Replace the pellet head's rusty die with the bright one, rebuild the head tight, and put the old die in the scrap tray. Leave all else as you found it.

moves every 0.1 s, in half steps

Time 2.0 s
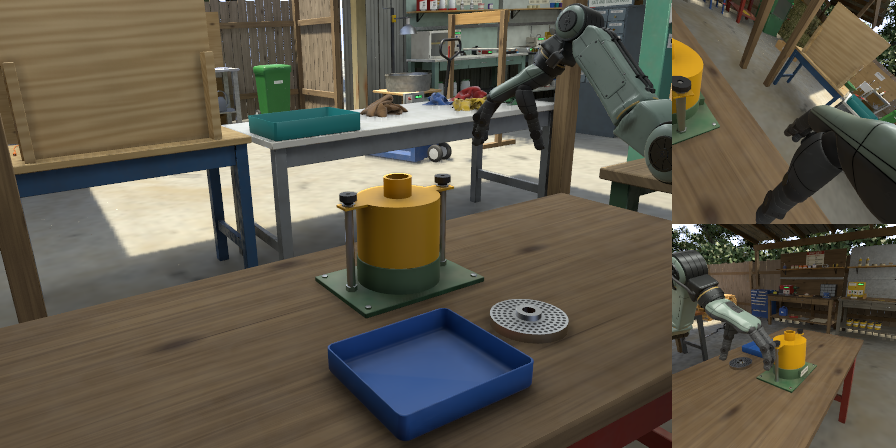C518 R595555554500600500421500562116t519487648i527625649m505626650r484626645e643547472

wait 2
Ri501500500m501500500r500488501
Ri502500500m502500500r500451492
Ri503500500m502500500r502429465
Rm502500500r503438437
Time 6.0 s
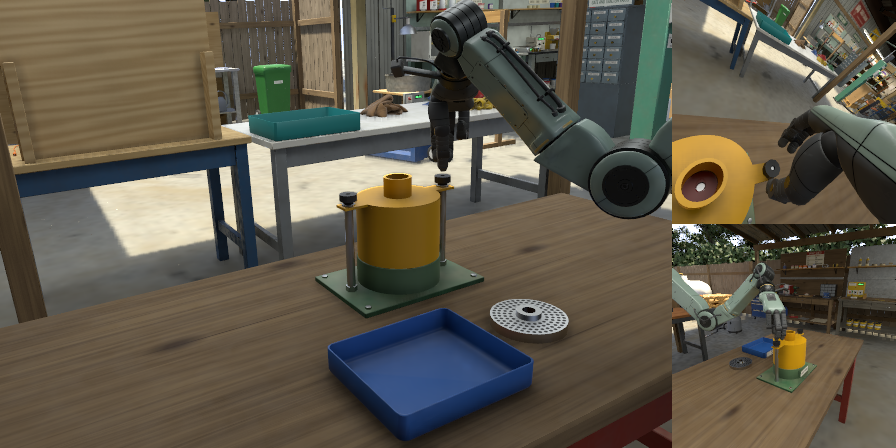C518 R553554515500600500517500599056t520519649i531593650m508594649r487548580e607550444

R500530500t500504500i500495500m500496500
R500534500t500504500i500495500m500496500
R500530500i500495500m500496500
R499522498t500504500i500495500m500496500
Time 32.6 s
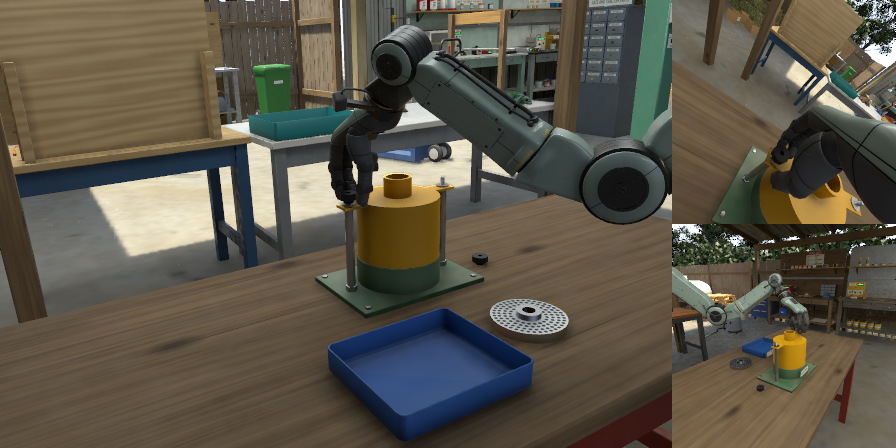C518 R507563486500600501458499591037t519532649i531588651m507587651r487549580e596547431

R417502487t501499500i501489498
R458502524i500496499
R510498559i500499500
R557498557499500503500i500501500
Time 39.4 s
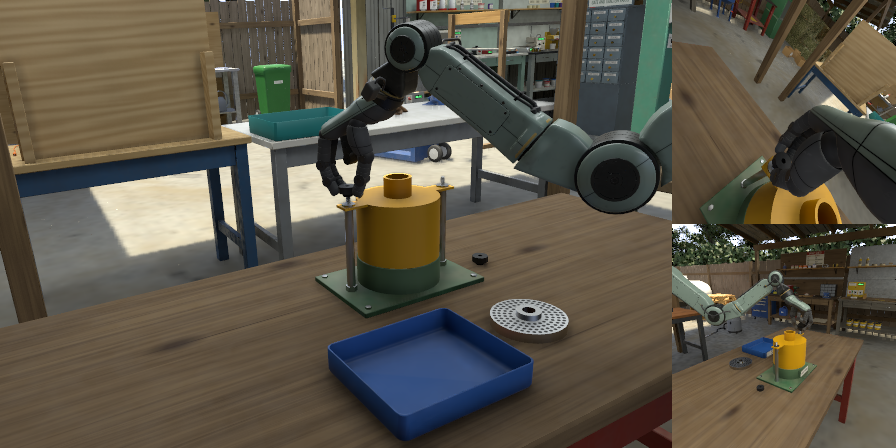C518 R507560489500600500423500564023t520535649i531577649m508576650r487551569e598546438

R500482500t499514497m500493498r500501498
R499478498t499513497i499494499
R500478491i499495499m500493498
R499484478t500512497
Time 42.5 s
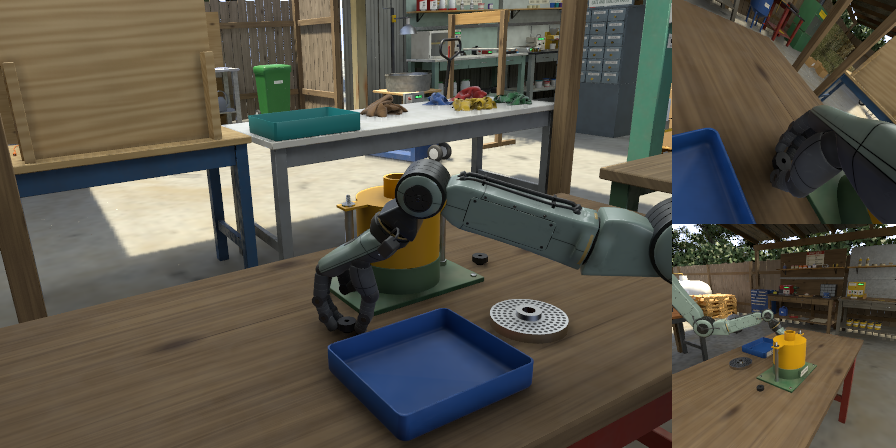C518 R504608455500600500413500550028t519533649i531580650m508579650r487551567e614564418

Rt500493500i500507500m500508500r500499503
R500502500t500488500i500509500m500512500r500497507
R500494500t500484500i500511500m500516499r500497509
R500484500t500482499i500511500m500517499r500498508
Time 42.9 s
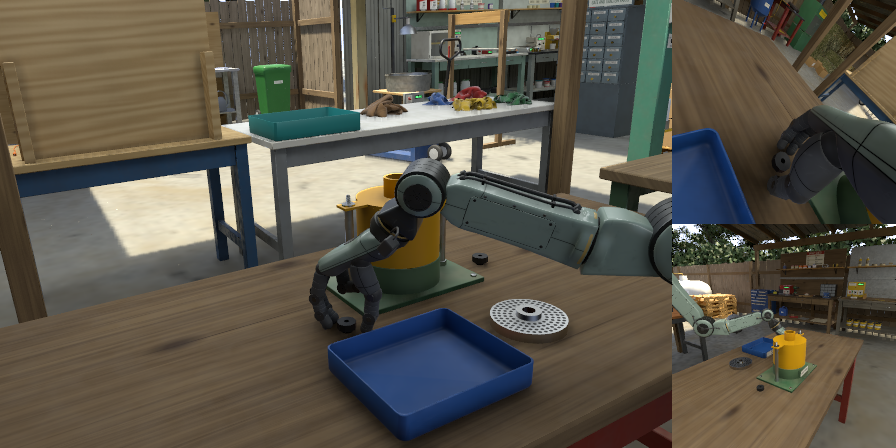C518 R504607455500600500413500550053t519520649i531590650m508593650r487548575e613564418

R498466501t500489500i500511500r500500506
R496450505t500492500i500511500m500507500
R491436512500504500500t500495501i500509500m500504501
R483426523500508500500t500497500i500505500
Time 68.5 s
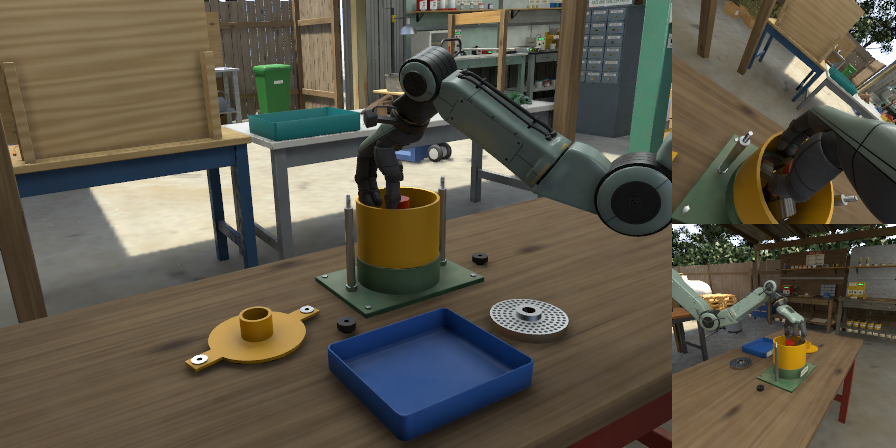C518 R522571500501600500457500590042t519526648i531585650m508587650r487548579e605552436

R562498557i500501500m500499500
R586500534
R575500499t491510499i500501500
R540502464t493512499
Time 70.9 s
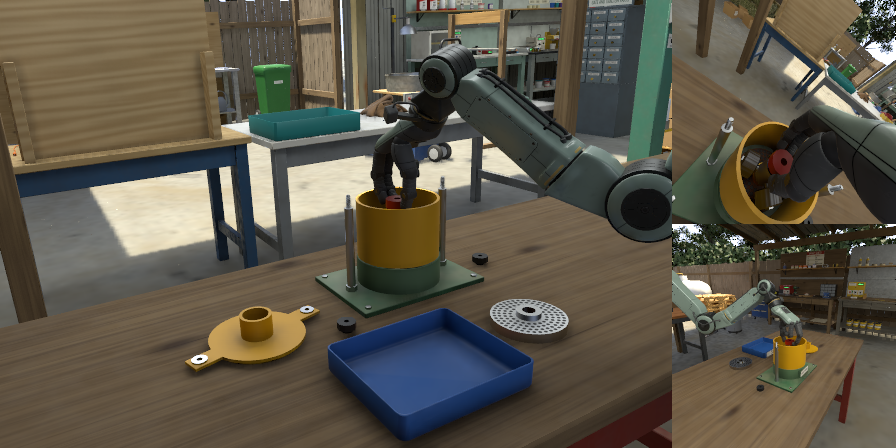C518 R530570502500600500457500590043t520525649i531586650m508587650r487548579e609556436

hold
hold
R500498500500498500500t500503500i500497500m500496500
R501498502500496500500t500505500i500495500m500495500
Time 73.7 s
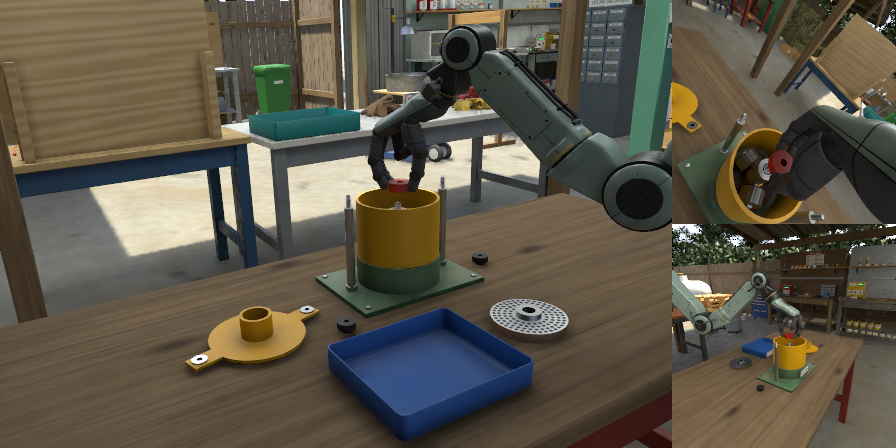C518 R531561502500600500423500564036t519528649i530582650m508584650r486552567e612554443

R543474494m500493498
R563478490
R584486487t501513498
R598498486
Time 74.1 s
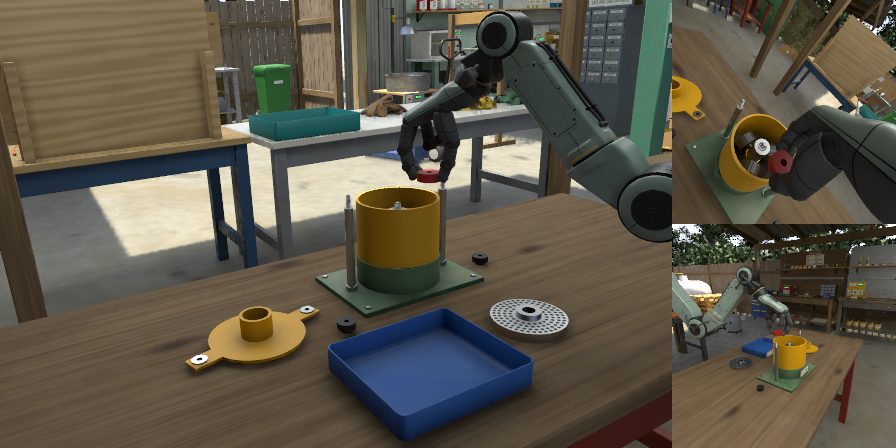C518 R547557499500600501423499564036t519528649i530582650m508584650r486552567e618558442

R601516487t501512498i500495499
R597536485
R589554487
R578568488
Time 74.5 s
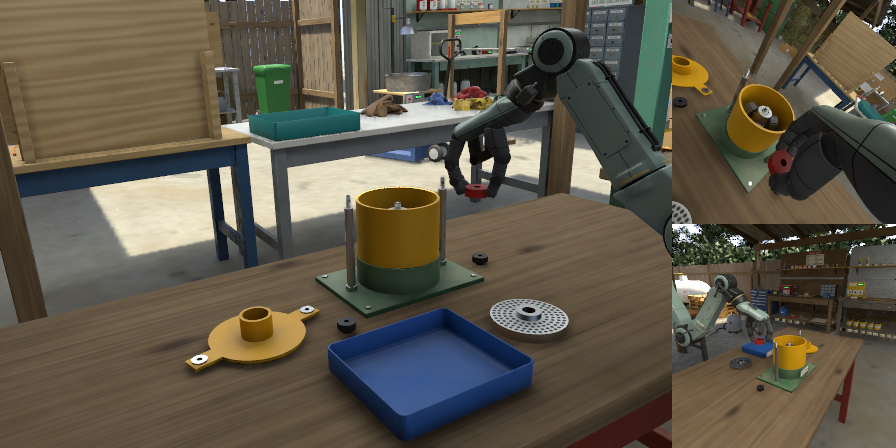C518 R567566496500600501423499564036t519528649i531582650m508584650r486552567e633568436

R566580491
R555588492
R546594492
R536598494
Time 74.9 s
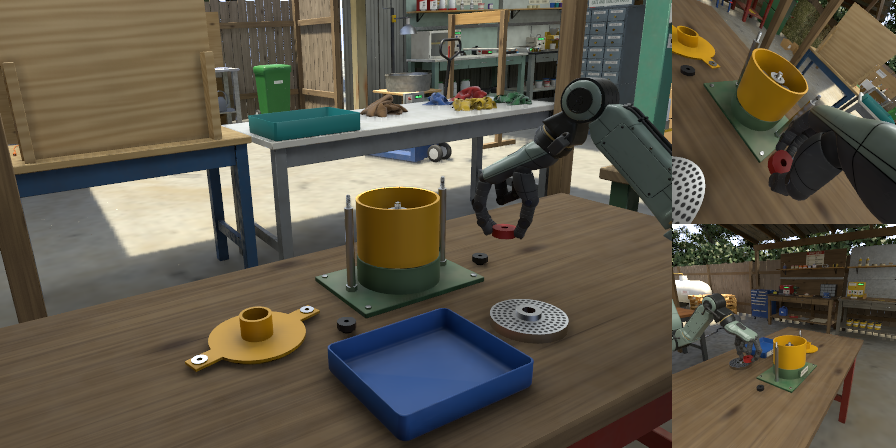C518 R578584495500600500423500564036t519528649i531582650m508584650r486552567e647576424

R526594497
R519586496
R511570499
R504552500
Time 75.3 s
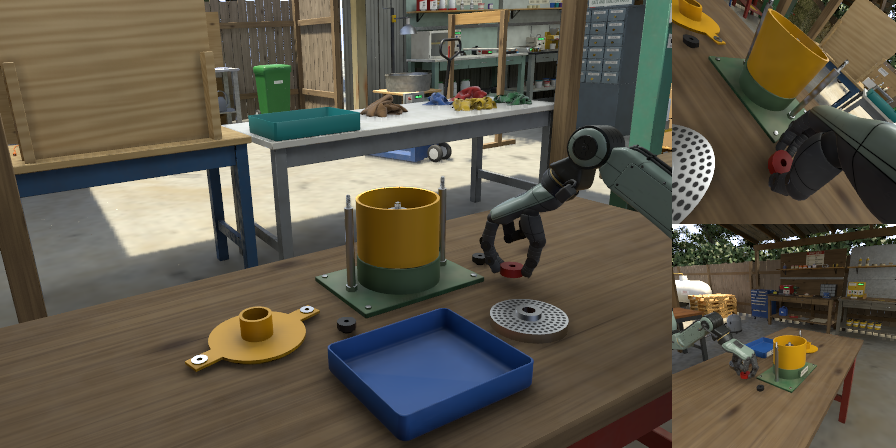C518 R582603494500600500423501564036t519528649i531582650m508584650r486552567e655578415

R502534499
R501522497
R500510500
hold
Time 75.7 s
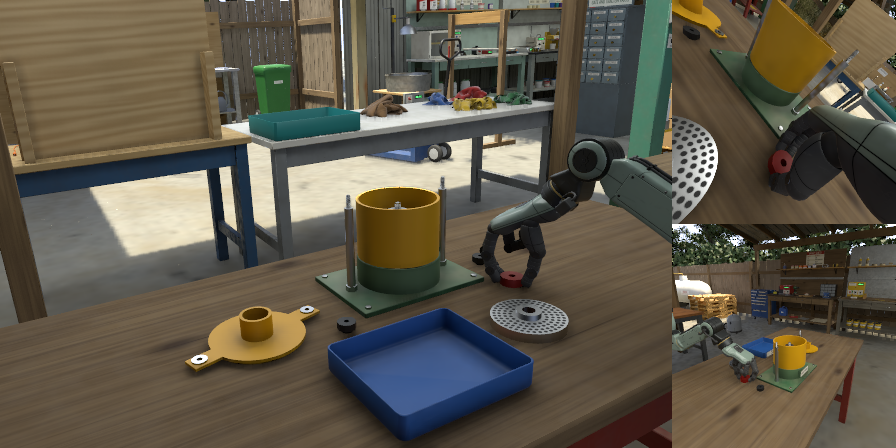C518 R583608494500600500423500564036t519528649i531582650m508584650r486552567e656579413

hold
R500504500t500506499i499497499m500497499
R500506500t500501500i500501500m500499500
R500504500t500499500m500501500
Ri500501500
Rt500499500i500501500m500501500
Rt500498500i500502500m500502500
Rt500494500i500506500m500506500r500500501
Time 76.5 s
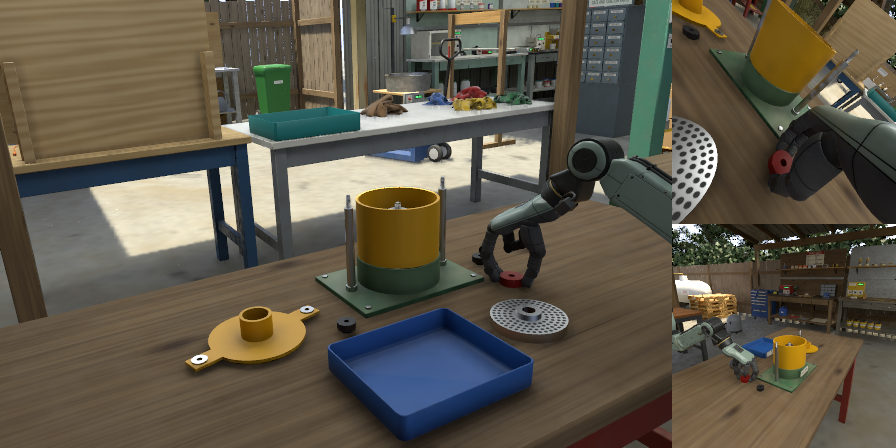C518 R582608494500600500423500564039t519526649i531584650m508585650r486552567e656579413

R500502500t500490500i500511500m500510500r500498505
R500494500t500486500i500516500m500514500r500496508
R500484500t500485499i499516499m500514499r500497508
R499472498t500495500i500507500m500506500r500499507
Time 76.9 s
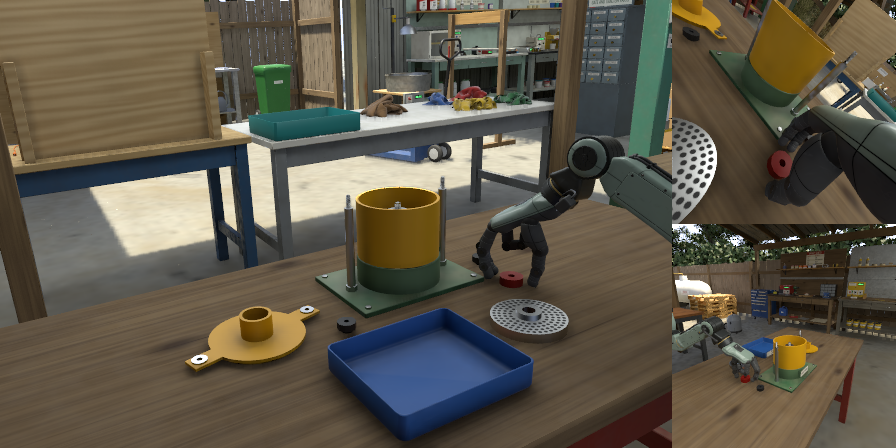C518 R582607494500600500423500564062t519516649i531597650m508597650r487549573e656579413

R498464497t500501500i500499500m500499500r500500505
R494456490500502500500
R487446482500504500500i500497500m500497500
R479432475500504500500r500500501
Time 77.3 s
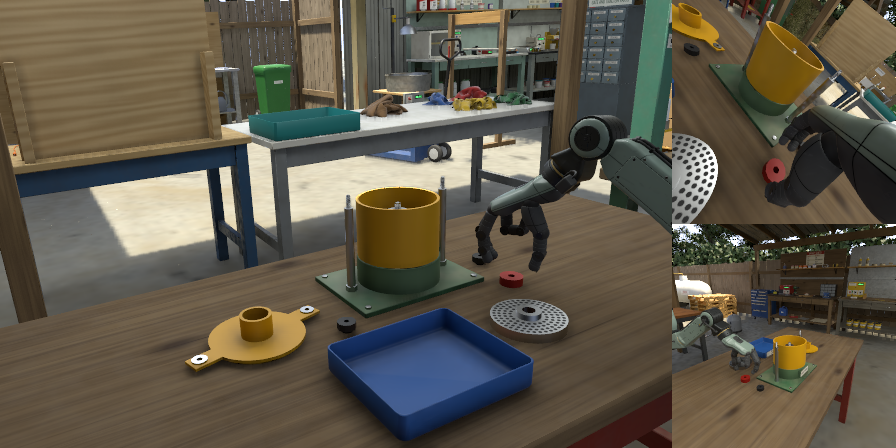C518 R582598492500600500424500565066t519514649i531599650m508599650r487549579e654578415

R472420470498506501500
R465416471497508499500
R459416475499508498500
R450418480500510500500
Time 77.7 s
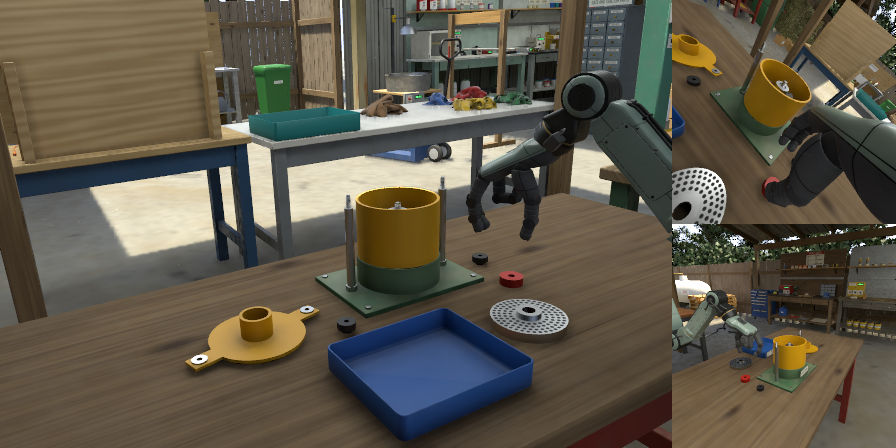C518 R574578486500600500428500569065t519514649i531598650m508598650r487549580e645576421

R445422487500510500500
R436426497500510500500
R428434506499510498500
R420448517499508498500
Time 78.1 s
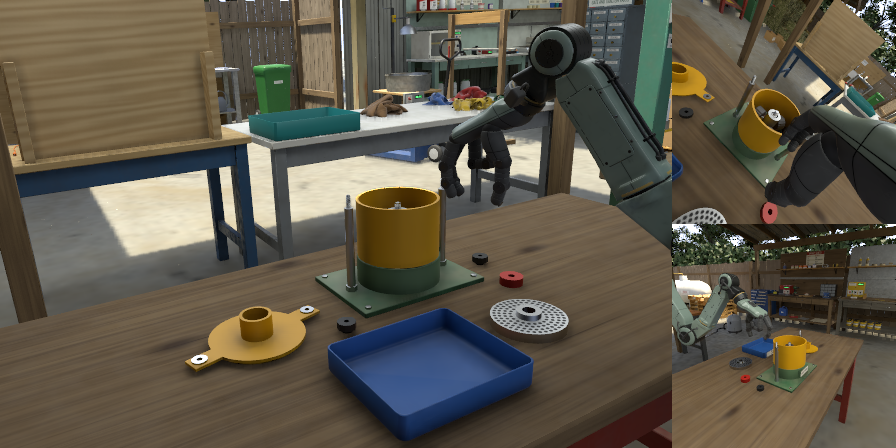C518 R560562484501600500434500575065t519514649i531598650m508598650r487549580e628568430

R417460528500508500500
R417476540501508502500
R419492548501508502500
R427506550501508502500
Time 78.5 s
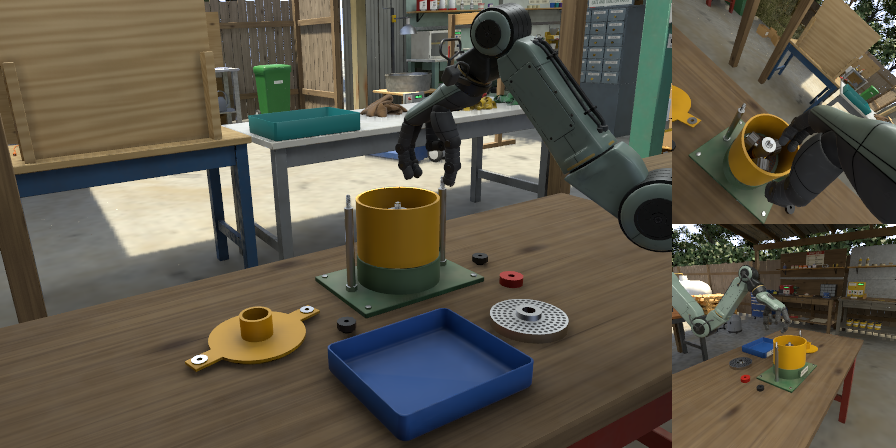C518 R543556491501600500438501579065t519514649i531598650m508598650r487549580e613558437

R438518549501506502500
R455524539502504503500
R472526527502502503500
R487532514
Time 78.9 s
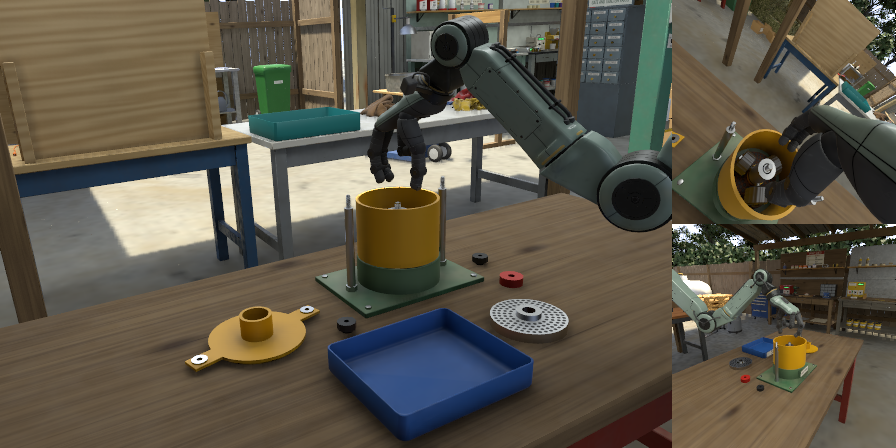C518 R531560501501600499442501581065t519514649i531598650m508598650r487549580e608553440

R498536505
R503532501
R502524499
R500514500
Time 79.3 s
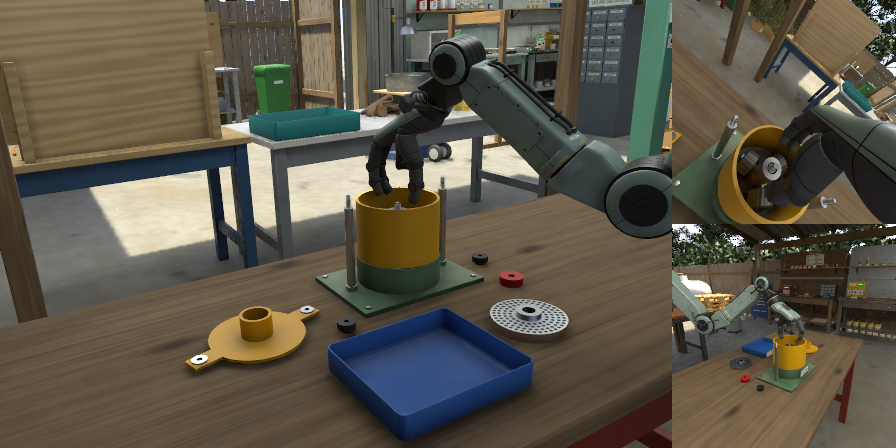C518 R530567502500600500442500581065t519514649i531598650m508598650r487549580e611556439

hold
R500500500500502500500
hold
hold
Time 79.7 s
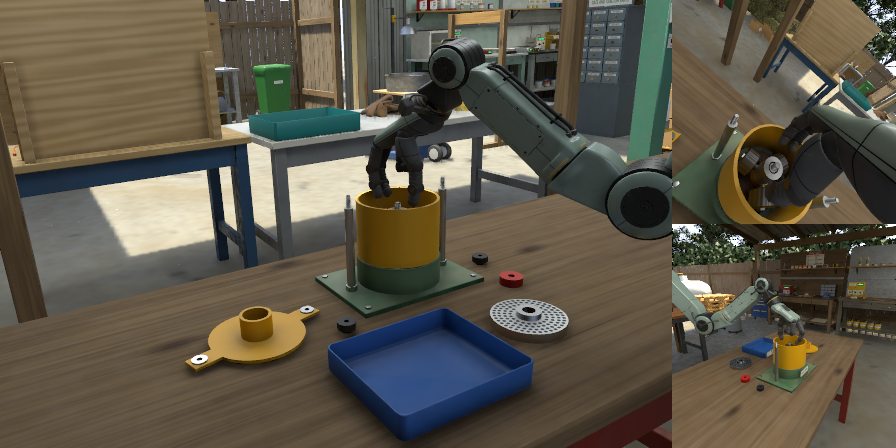C518 R530567502500600500442500582065t519514649i531598650m508598650r487549580e611556438

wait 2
R500504500t500503500i500496500m500497500
R500510500t500505500i500495500m500495500
R500520500i500495500m500495500
R502530499t500504500i500495500m500495500
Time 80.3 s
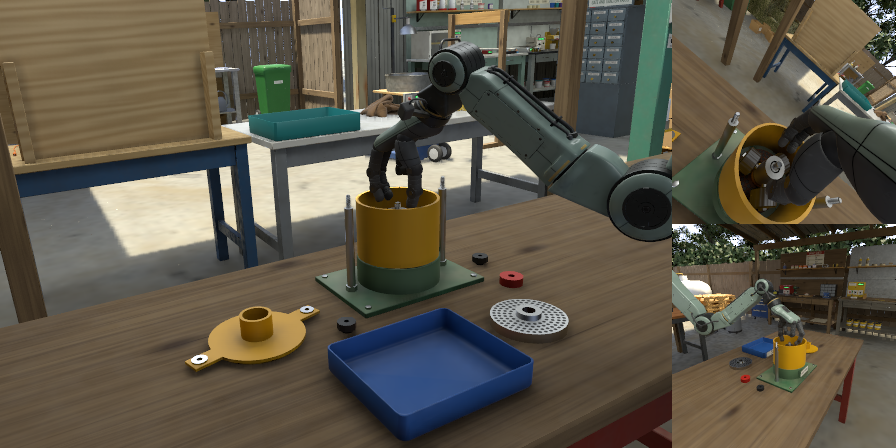C518 R530570502500600500442500582057t519518649i531594650m508594650r487549580e612556438

R502534499t500504500i500495500m500495500
R500532500t500504500i500495500m500495500
R500522500t500504500i500495500m500495500
R500514500t500504500i500496500m500495500
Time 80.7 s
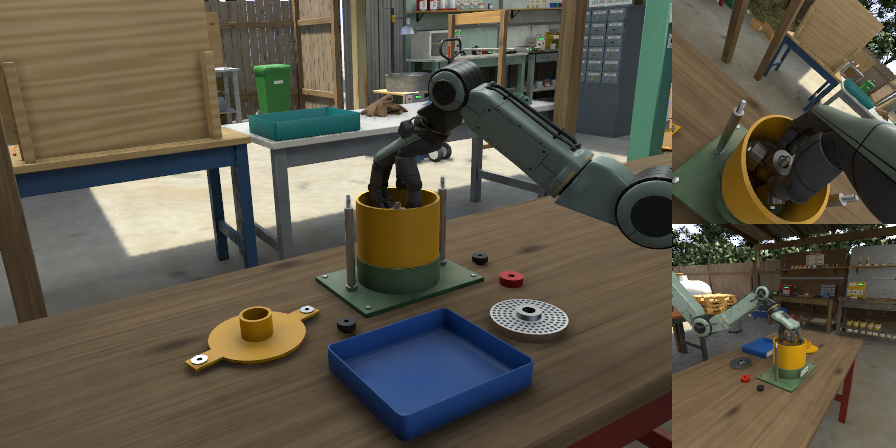C518 R530576502500600500442500582048t520522649i531588650m508588650r487549580e614559436

Rt500504500i500496500m500495500
Rt500504500i500496500m500495500
Rt500504500i500496500m500495500
Rt500504500i500496500m500495500
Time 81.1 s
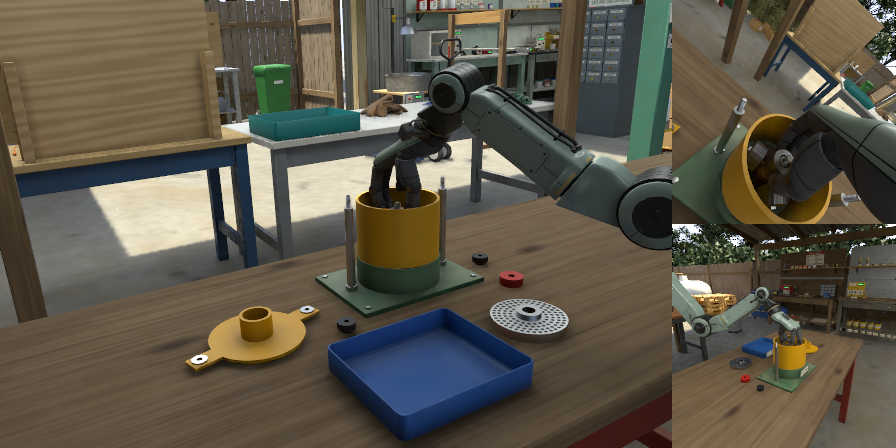C518 R530577502500600500442500582037t520527649i531583650m508582650r487549580e614559436

Rt500505500i500496500m500495500
Rt500499500i500499500m499500500
Rt501514497i499494499m500494498r500500498
R502504499t502529491i498487496m499487494r500500496
Rt504540485i498481494m499481492
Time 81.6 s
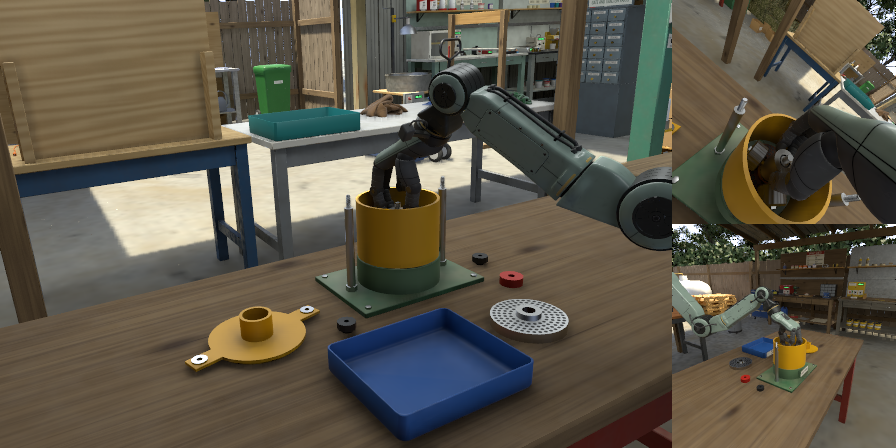C518 R530577502500600500442500582031t519530648i531580650m508581649r487549577e614559436

Rt504538486r500500496
Rt505538486i497480494m500480493r500500497
Rr500500497
R501500502500500500500m500480492r500501497
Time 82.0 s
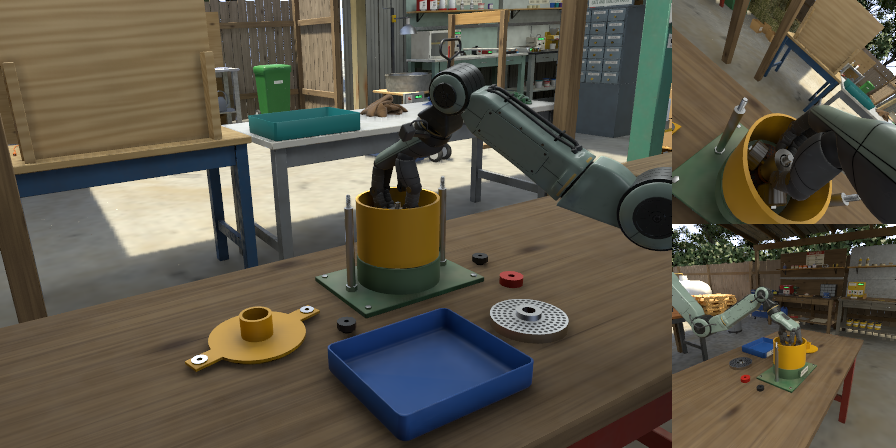C518 R530577502500600500442500581030t519531648i531580650m508580650r487549573e614559436

Rr500501497
hold
Rr500501497
hold
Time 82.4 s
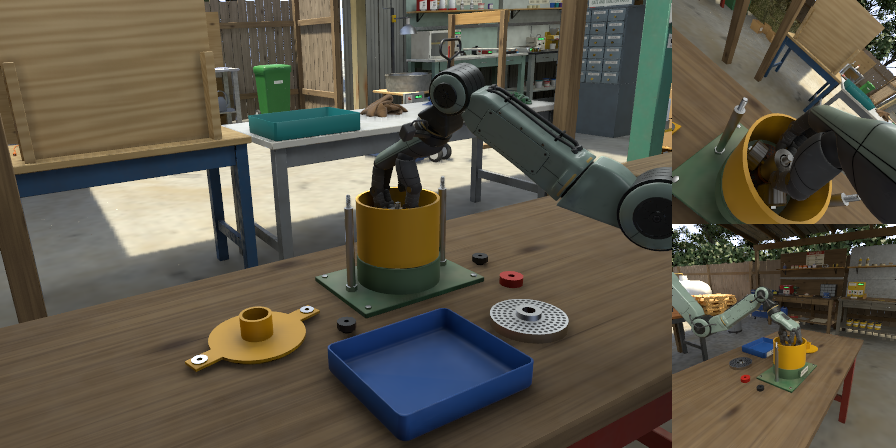C518 R530577502500600500442500581030t520531648i531580650m508580650r487550570e614559436

R500498500
R500496500r500501498
R500490500
R500482500
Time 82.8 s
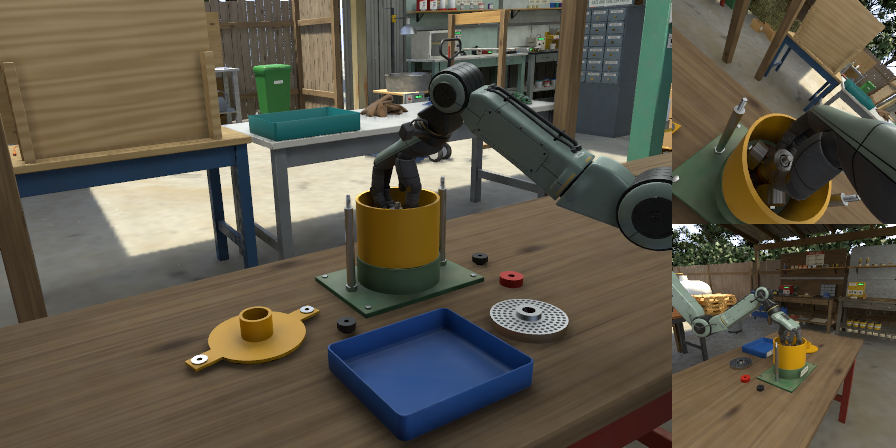C518 R530577502500600500442500581030t520531648i531580650m508580650r486551567e614559436

R500470500
R500458500
R500446500
R502434499
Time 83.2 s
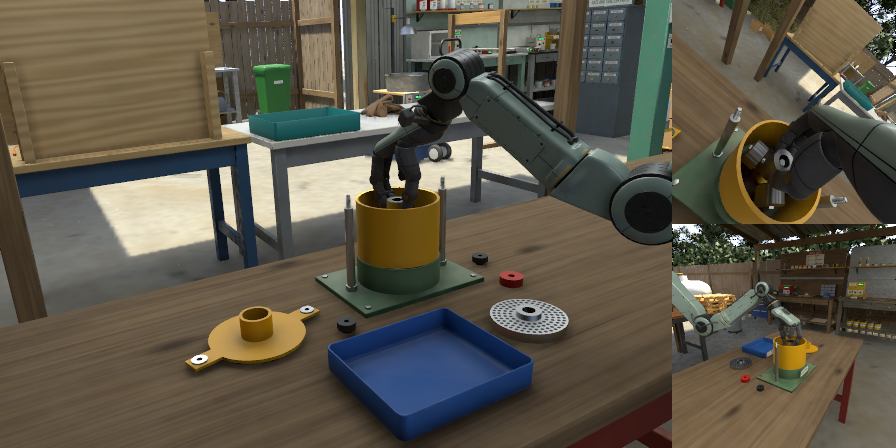C518 R530570502500600500442500582030t521531648i531580650m508580650r486551567e612557437

R502432499
R500438500
R500444500
R502444499
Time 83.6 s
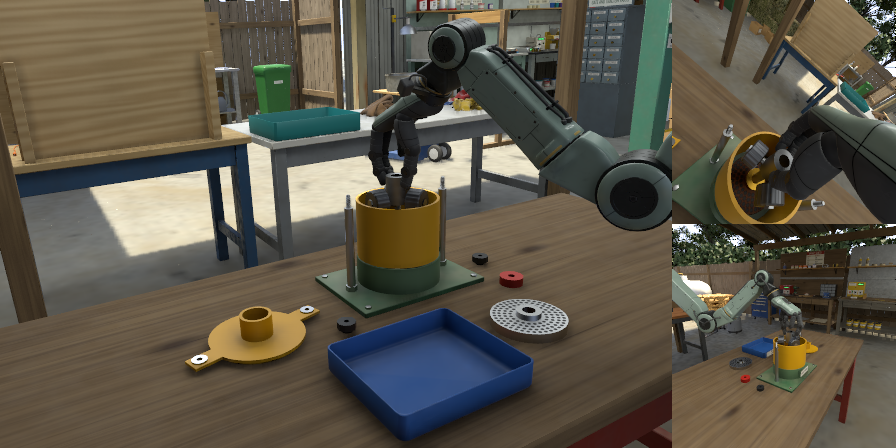C518 R529559502500600500442500582030t521530648i531580650m508580650r486551567e608553440

R503444498
R503446498
R501452502
R500458509
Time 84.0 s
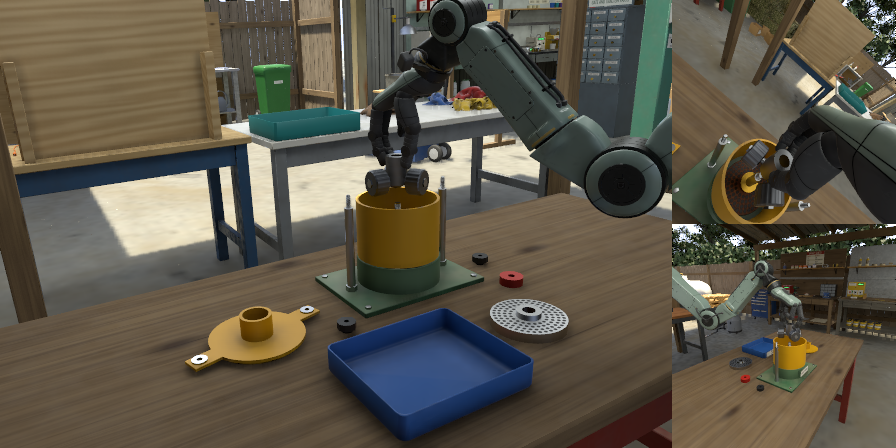C518 R529550503500600500442500581030t521530648i531580650m508580650r486551567e605549443

R502458524
R504454539
R506452556
R511456569
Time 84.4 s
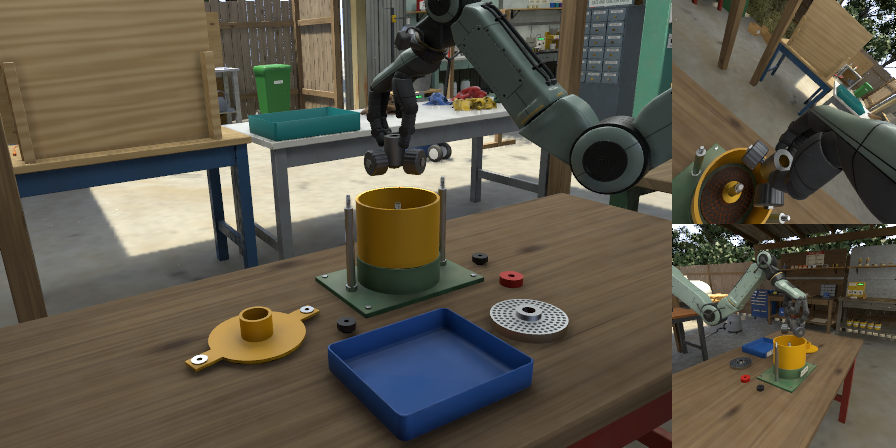C518 R530543511500600500442500581030t521530648i531580650m508580650r486551567e602542449

R522466580t502538485
R533480583
R542498579
R547514572
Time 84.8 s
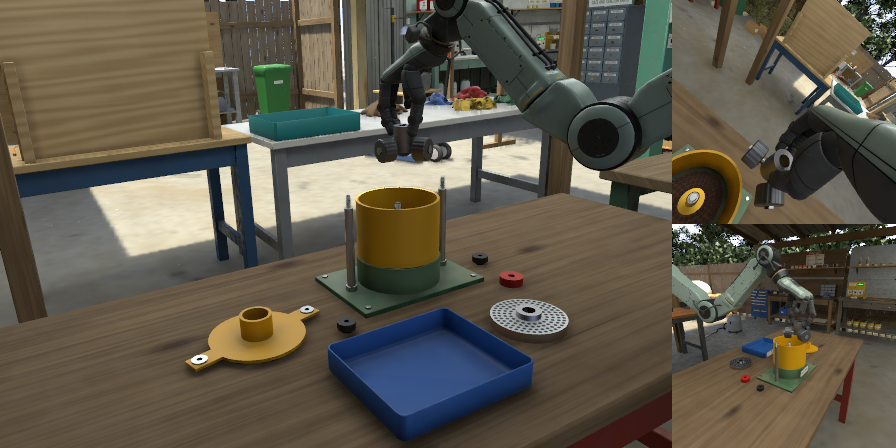C518 R537542531501600499442501581030t521531648i531580650m508580650r486551567e606536460

R551530563
R553540553
R554550543
R555554536
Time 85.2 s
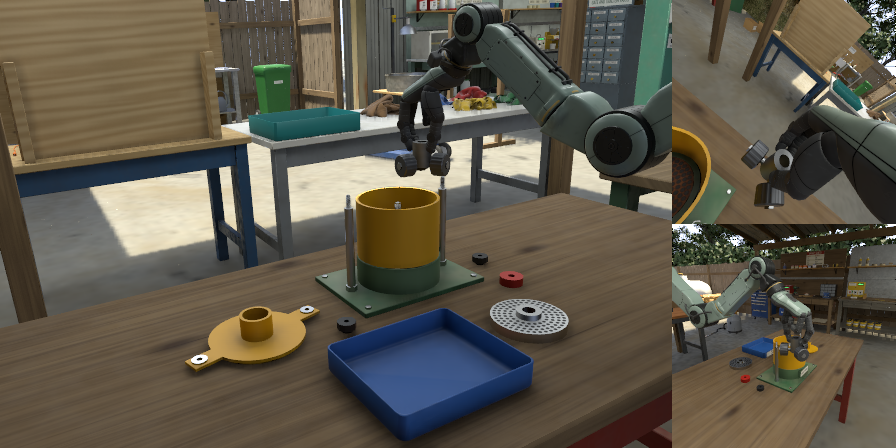C518 R547552542500600500442500581030t521531648i531580650m508580650r486551567e614540464

R553558530
R553560525
R552564519
R549566514t501538486m499481492
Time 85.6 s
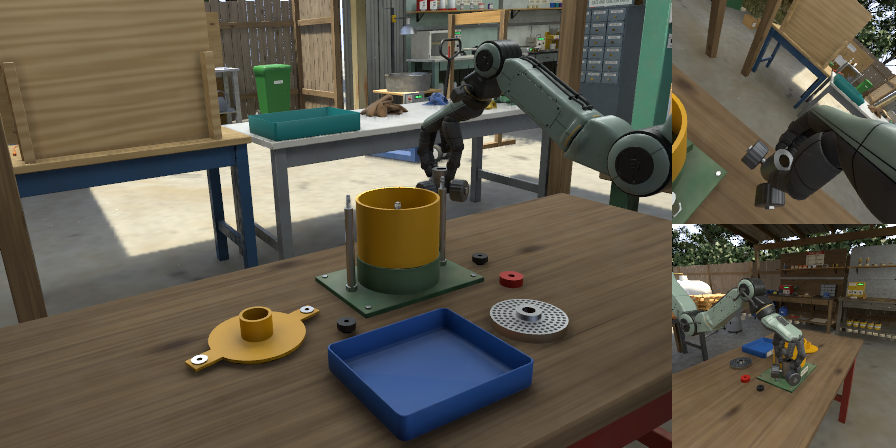C518 R560571549500600500442500581030t521531648i531580650m508580650r486551567e624548462

R546568513
R542566509
R537560505
R529552502
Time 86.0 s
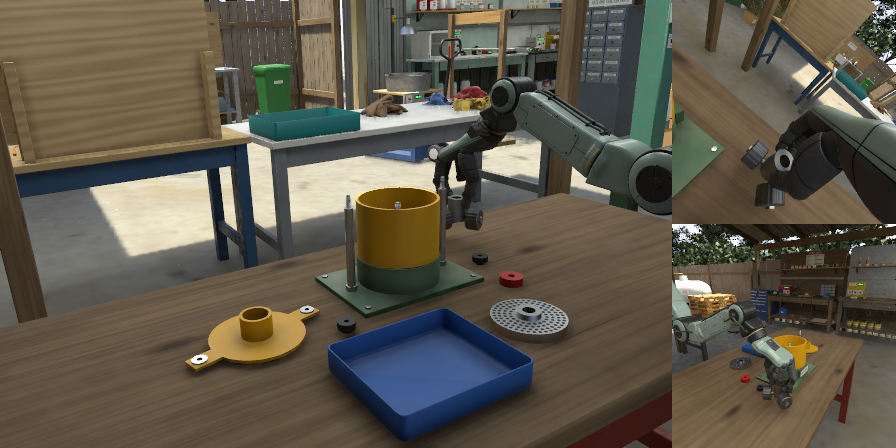C518 R569588552500600500442500581030t520531648i531580650m508580650r486551567e631555459

R518540499
R508526498
R503514498
R502506499
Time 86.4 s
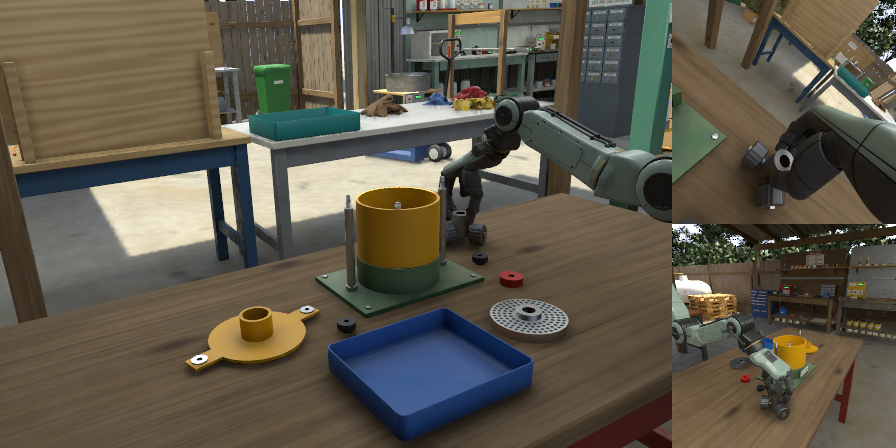C518 R570596552500600500442500581030t519531648i531579650m508580650r486551567e633557457

R501496497
hold
hold
R502502499t502529491i498485495m499485494
R502504499t500510498i499495499m500495498
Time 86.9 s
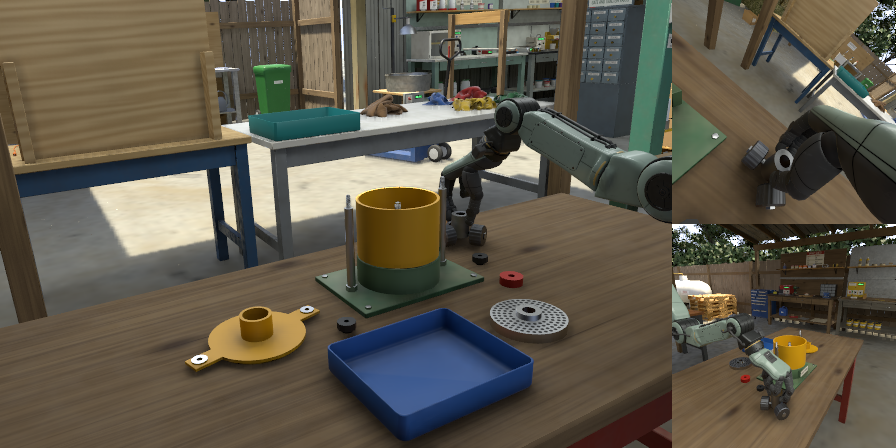C518 R570596552500600500442499581030t519530648i531579650m508580650r486551567e633557456

R502502499t500500499i500501500m500501500
Rt500499500
Ri500501500m500501500
Rt499500500i500501500m500501500
Rt500498500i500503500m500504500
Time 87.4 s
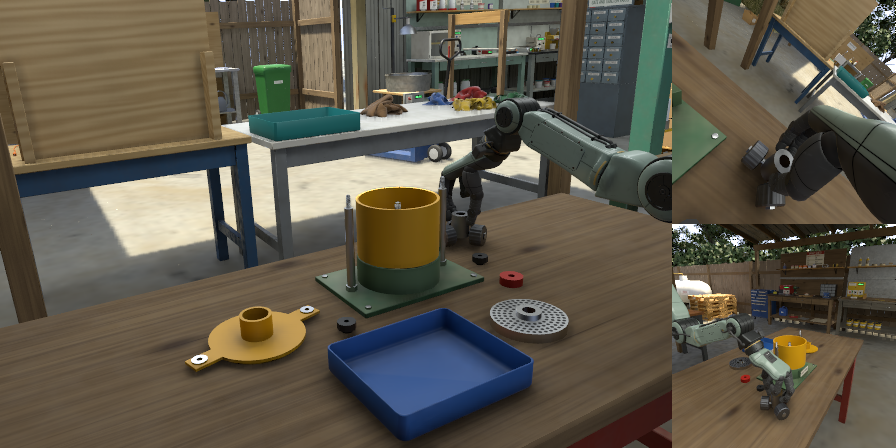C518 R570596552500600500442500582035t520528649i531582650m508582650r486551567e633557456

R501500497t500495500i499507500m500507500r500499504
R499494498t500492500i499511499m500512500r500497507
R500486500t500492500i500510500m500515500r500497508
R500472500t500491500i500510500r500499507
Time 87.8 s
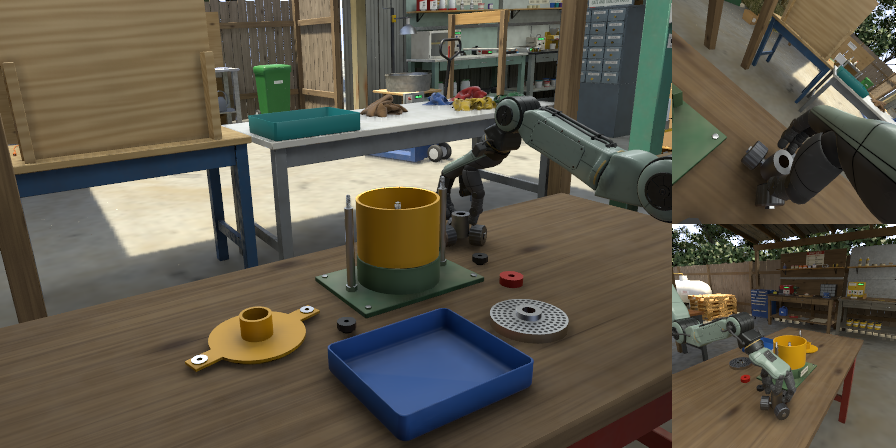C518 R570595551500600500442500582053t519521649i530592650m508593650r487549574e633557457

R500462500m500505500r500500505
R500464500i500503500r500500504
R500474500m500499500
R500490500
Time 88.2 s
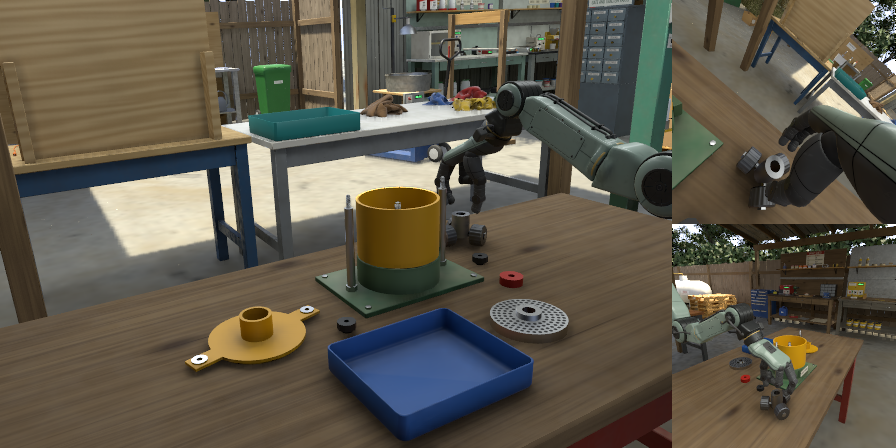C518 R570588551500600500442500582064t519515649i530598650m508598650r487548579e633556458

R500502500
hold
R500502500
hold
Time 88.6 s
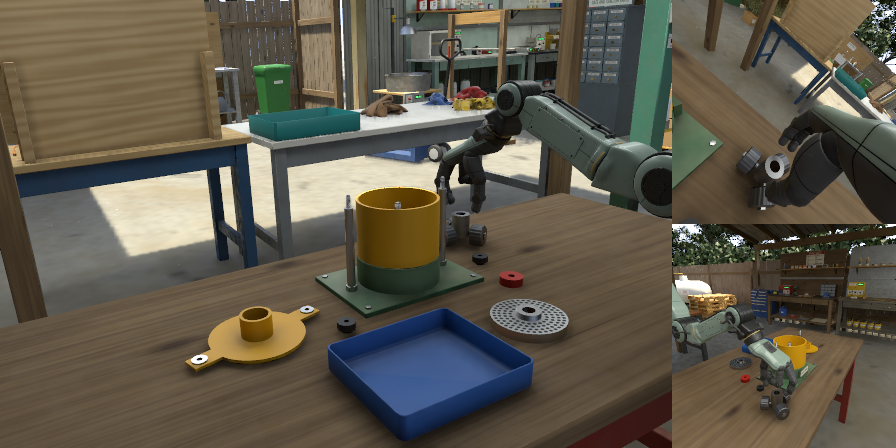C518 R570588551500600500442500582064t519515649i531598650m508598650r487548579e633556458

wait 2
Rt500497501i500504501m500501501r500500501
Rt500489501i499513501m500508501r500498515
Rt500480500i497518501m499518501r498513546
Rt500477498i497522498m498524499r497547563
Rt500482498m497520499r497575549
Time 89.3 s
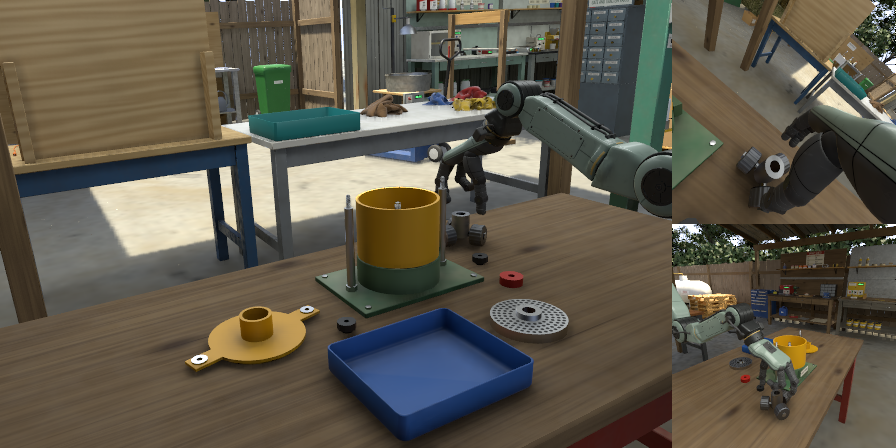C518 R570588551500600500442500582100t519497649i528617651m507615651r485559625e633556458

Ri499509498r499566521
Rr501531503
Rm500501500r500513498
R499498498t500506501i500495501m500499500r500501499
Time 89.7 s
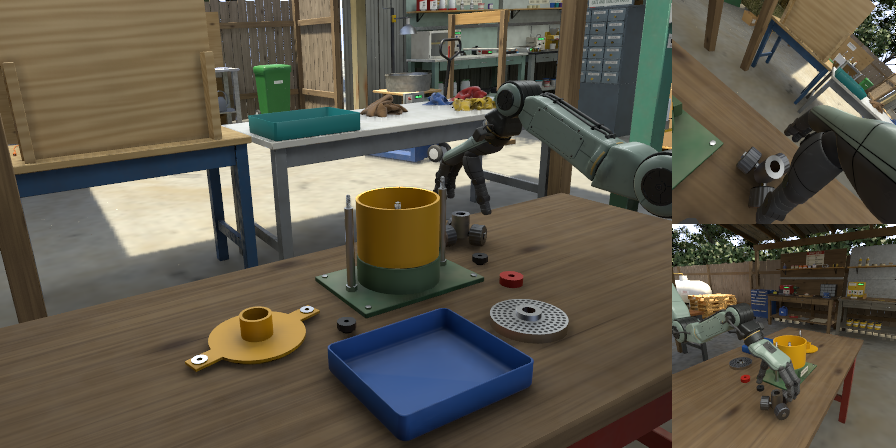C518 R570588551500600500442500582116t519487647i527626649m505626650r484621647e633556458

R496492497t500509501i500492501m500495500r500497499
R490484494499500498500t500512501i500490501m500491500r500492499
R480470488496500497500t500511500i500490500m500489500r500490500
R469456481496500497500t500511500i500490500m500489500r500490500
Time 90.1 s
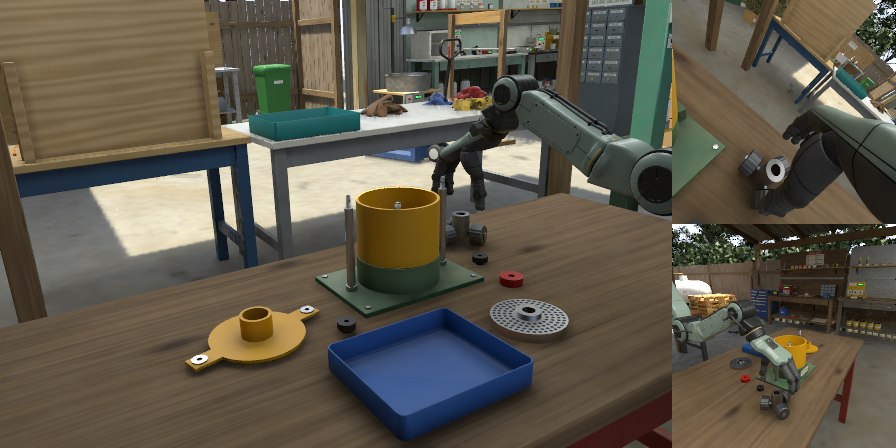C518 R568584550501600499442501581098t519499649i527614650m505617650r484616645e631554459

R458442473495500496500t500511500i500489500m500489500r500489500
R447436468493500495500t500511500i500489500m500489500r500489500
R438434464490500494500t500511500i500489500m500489500r500489500
R433440458489500492500t500511500i500489500m500489500r500489500
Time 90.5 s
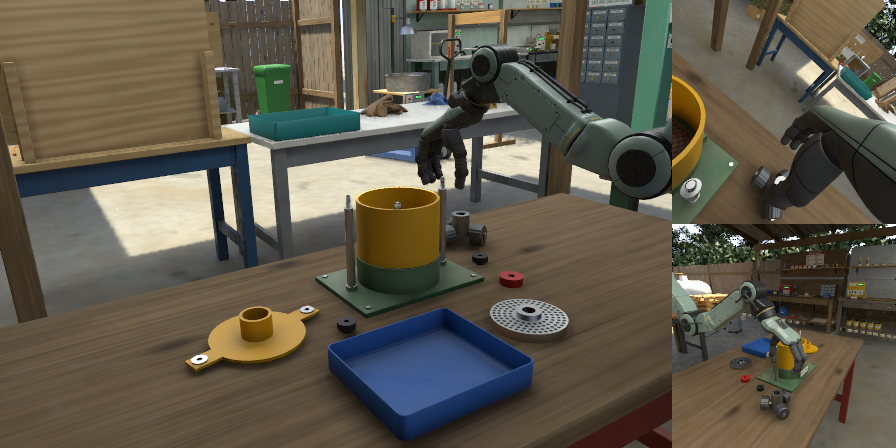C518 R559572544504600495442506581074t519511649i527602650m505605650r484604646e621547461

R427446456489500492500t500510500i500489500m500489500r500489500
R424454455491500491500t500509500i500489500m500489500r500489500
R422466452491498491500t500509500i500489500m500489500r500489500
R421478448490500494500t500509500i500494500m500489500r500495500
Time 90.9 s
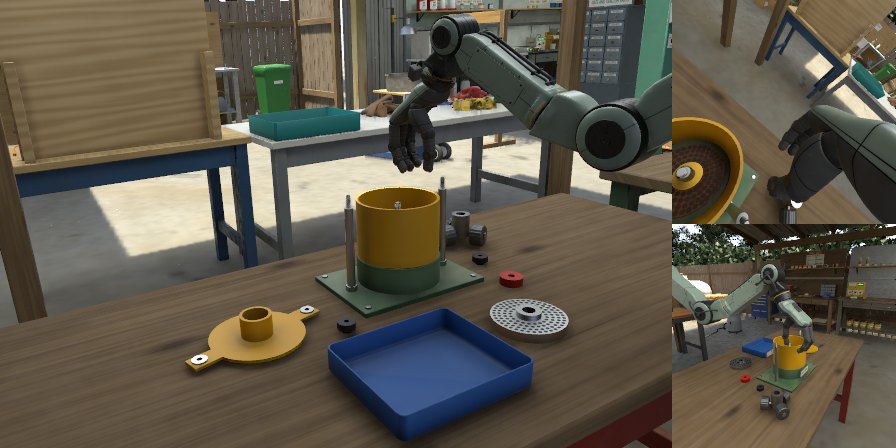C518 R543561534510599487443517581049t519523649i527588650m505591650r484590646e608536462

R419490449491500496500t500502500i500495500m500495500r500495500
R421504450493500495500t500502500m500496500r500497500
R435514458494500497500t500502499i500496499
R450518468496500497500t501510498i500494498m500496499
